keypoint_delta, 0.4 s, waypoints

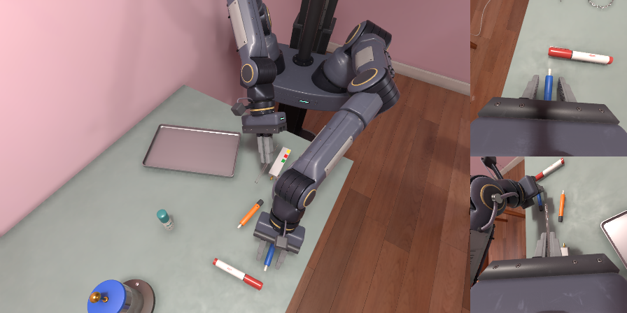R 81 542 377, 12 76 -64, -76 48 44, 6. L 82 665 145, -20 87 -46, -92 0 40, 40. Camera 682, -1 82 58, 100 1 0

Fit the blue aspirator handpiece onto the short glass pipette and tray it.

R500500500496503502504497497 L499500500537500484465500515
